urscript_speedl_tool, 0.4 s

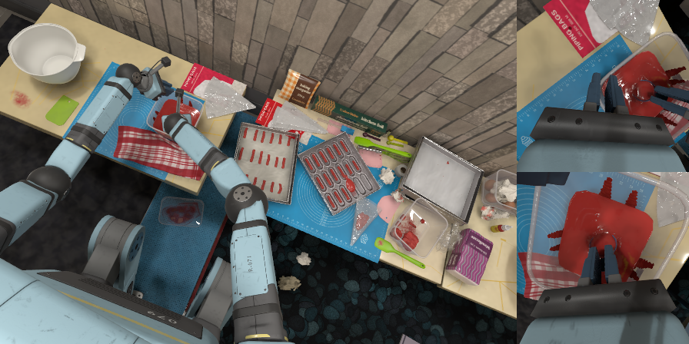R -135 1089 504, -9 86 49, 99 2 15, 10. L -177 1064 614, 57 79 24, 39 0 -92, 11. Camera 1164, 14 95 28, 99 -15 0

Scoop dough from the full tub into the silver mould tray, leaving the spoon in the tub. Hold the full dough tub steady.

speedl(in_tool([-0.004, 0.001, 0.007, 0.00, 0.00, 0.00]), a=5) # right
rq_move(234) # right
speedl(in_tool([0.000, 0.000, 0.000, 0.00, 0.00, 0.00]), a=5) # left
rq_move(228) # left
